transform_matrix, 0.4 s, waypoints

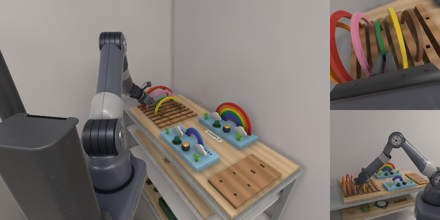R 659 -35 83, 51 -58 -64, -75 -66 0, 8. Base. Camera -393 -279 640, 86 15 -49, 17 -99 -1
matrix: 0.426 -0.749 0.509 0.659 -0.476 -0.663 -0.577 -0.035 0.769 0.003 -0.639 0.083; gripper: 0.008
base: 0.000 0.000 0.000

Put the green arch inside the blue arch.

matrix: 0.387 -0.800 0.459 0.646 -0.509 -0.600 -0.617 -0.047 0.769 0.005 -0.639 0.168; gripper: 0.000
